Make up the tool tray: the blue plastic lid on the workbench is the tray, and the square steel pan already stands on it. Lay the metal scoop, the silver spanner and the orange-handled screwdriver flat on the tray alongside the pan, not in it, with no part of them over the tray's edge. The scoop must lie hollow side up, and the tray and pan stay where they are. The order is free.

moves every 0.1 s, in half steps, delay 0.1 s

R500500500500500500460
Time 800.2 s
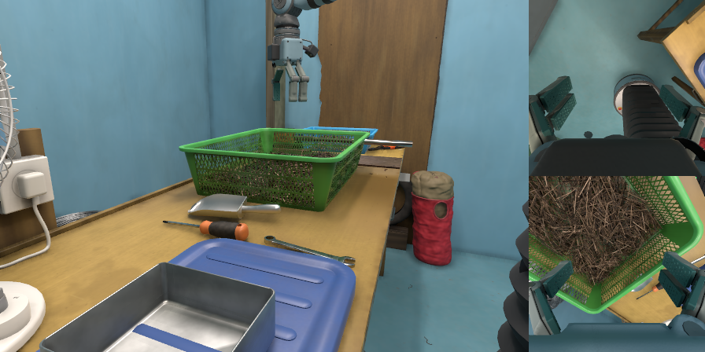C514 R514503469500600500536500407120e559440429 L517516222500600500464500593120e572473243

R500504487499490498460
R499510469495476496460
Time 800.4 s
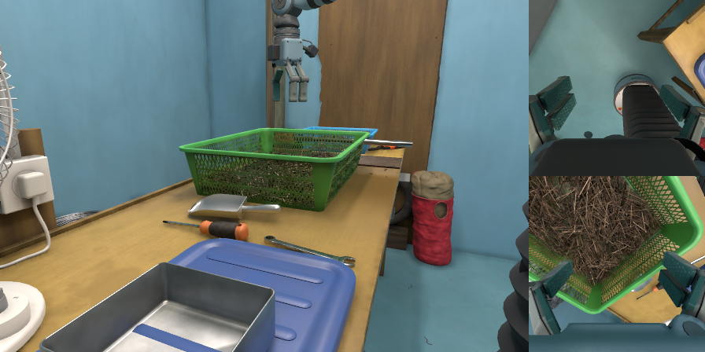C514 R514504468501600500539500408111e560440430 L517516222500600500464500593120e572473243

R497516456493468495460
R498518451492464493460
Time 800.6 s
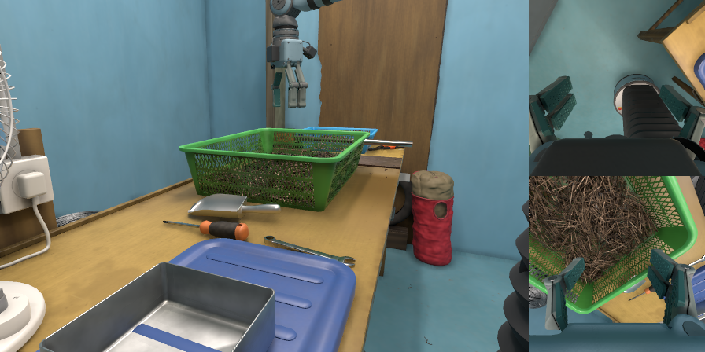C514 R514506463503600498549497413074e561441430 L517516222500600500464500593120e572473243

R498518451493462495465
R500516450491464496500
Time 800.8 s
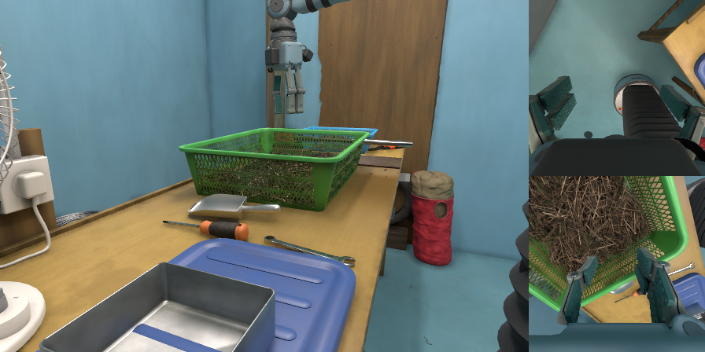C514 R514508458506600496561493421040e562441431 L517516222500600500464500593120e572473243

R500516450491464496500
R501516452492462498500
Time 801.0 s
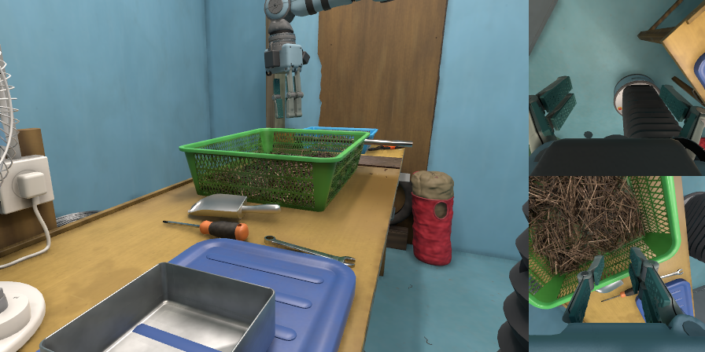C514 R514509453508600494571490430039e563442431 L517516222500600500464500593120e572473243

R500518450495462498500
R500518450495464498500
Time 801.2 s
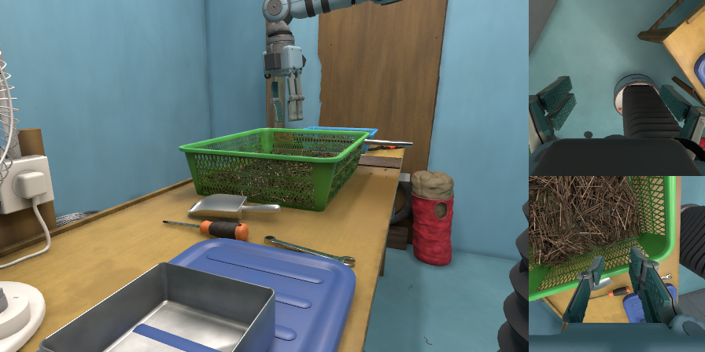C514 R513511448510599494580489441039e564445432 L517516222500600500464500593120e572473243

R502518449493464499500e505526504
R502516449493462499500e507534505
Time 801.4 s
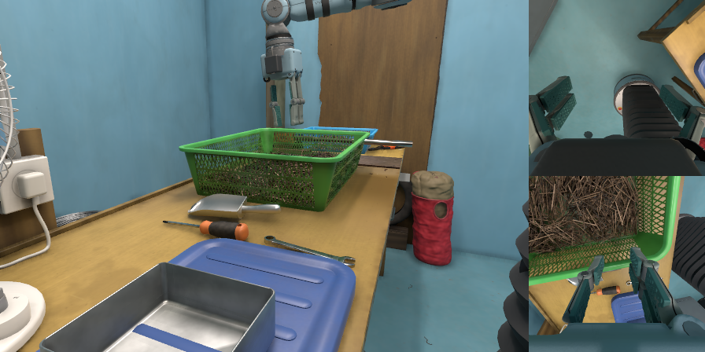C514 R514513442511599493587487453039e565447433 L517516222500600500464500593120e572473243

R501516452494462501500
R501516452496464500500
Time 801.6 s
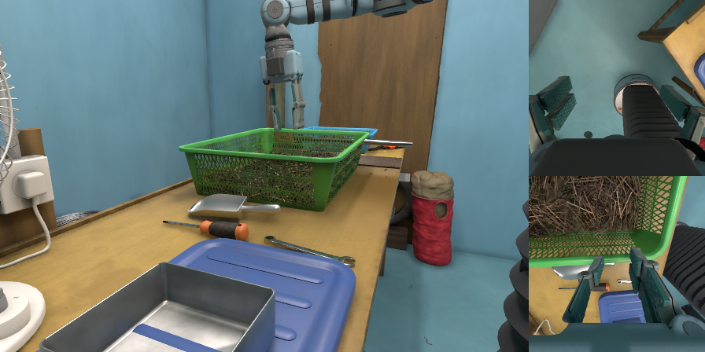C514 R513515437512599493593486466039e566450433 L517516222500600500464500593120e572473243

R503518451496464500500
R504518448494462501500
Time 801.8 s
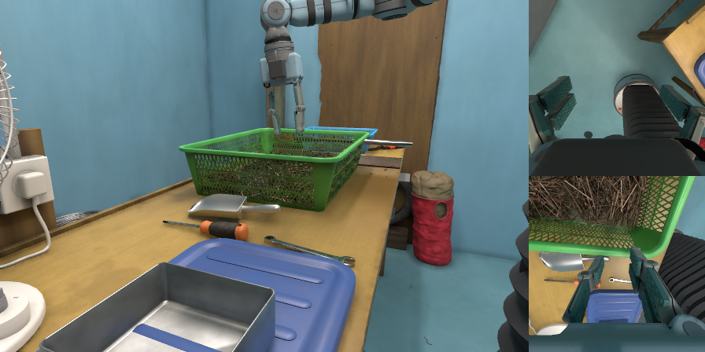C514 R514517432513599494597486479039e566451433 L517516222500600500464500593120e572473243

R505516447495462503500e497500499
R505516447495464503500e501516502
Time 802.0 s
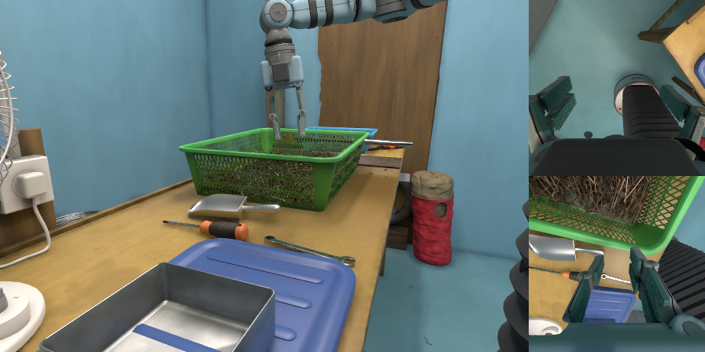C514 R514519426513599495599487493039e566451433 L517516222500600500464500593120e572473243

R504516448495464503500e506540499
R502516449496464505500e503550496
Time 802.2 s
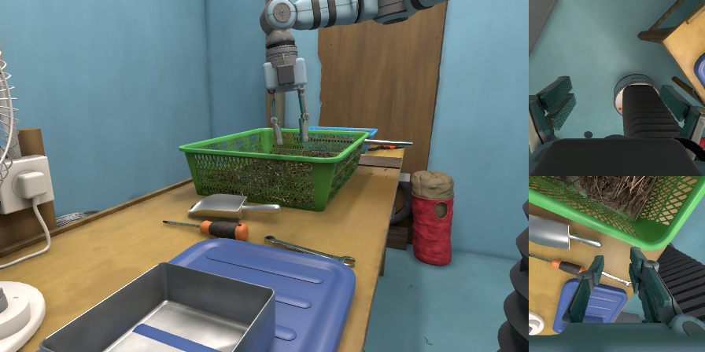C514 R515521421512599495599488507039e566455433 L517516222500600500464500593120e572473243

R502516449496464505500
R504516448496464505500
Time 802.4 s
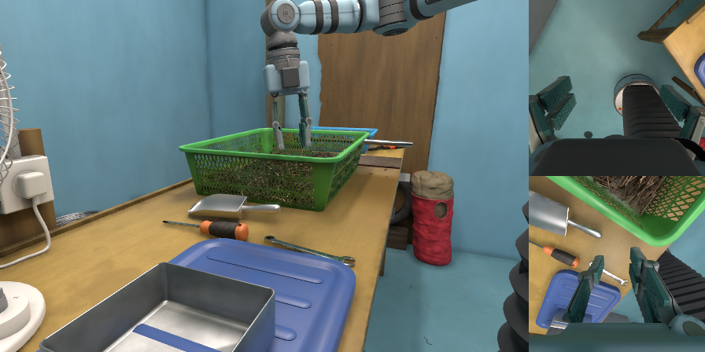C514 R515522415511599496597490521039e566460433 L517516222500600500464500593120e572473243

R505516450496464505500
R505516447497464506500
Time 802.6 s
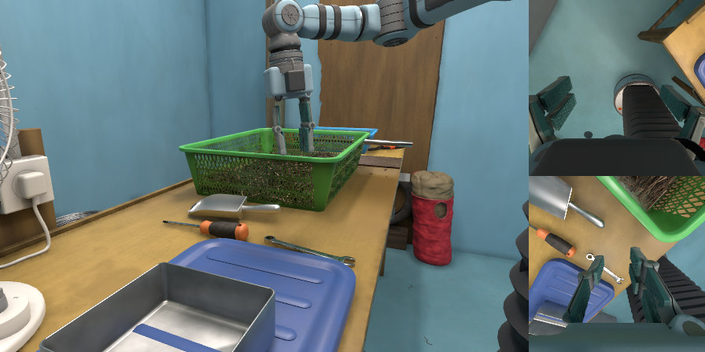C514 R515524410510599497594492534039e566465431 L517516222500600500464500593120e572473243

R505516447495464507500
R505516447496464509500
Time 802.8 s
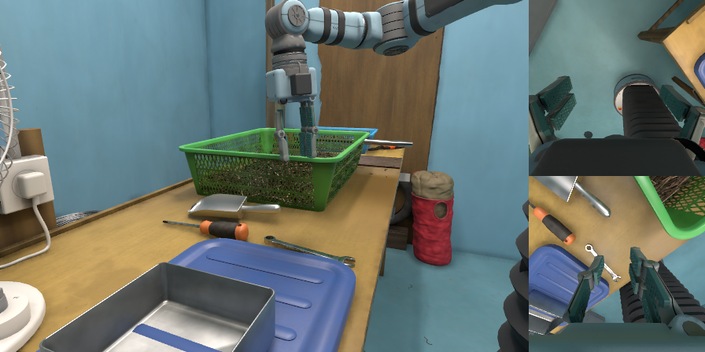C514 R516526404508600497588495547039e567469430 L517516222500600500464500593120e572473243

R506514449498466508500
R505514447498466508500
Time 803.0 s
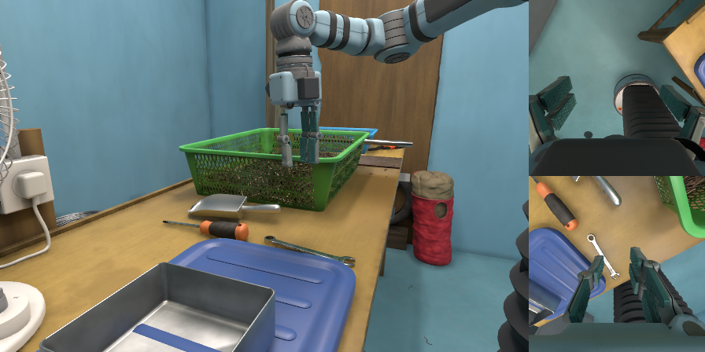C514 R517527398505600497582498558039e567474429 L517516222500600500464500593120e572473243

R505514447496464509500
R507514446496464509500
